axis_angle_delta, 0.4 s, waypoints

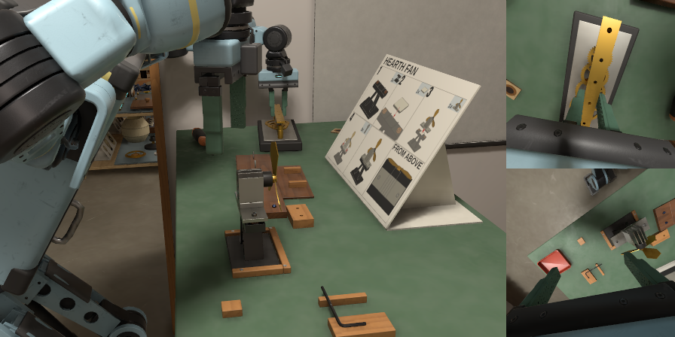R 345 -342 255, 0 0 -100, 34 94 0, 110. L 554 436 85, 1 0 -100, -99 12 -1, 22. Base. Camera 295 -996 440, 12 93 -34, 99 -13 -2

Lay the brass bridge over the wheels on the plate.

right position: 0.0 0.0 0.0
left position: -0.1 0.0 -0.5; gripper: 0.0
base: 0.0 0.0 0.0
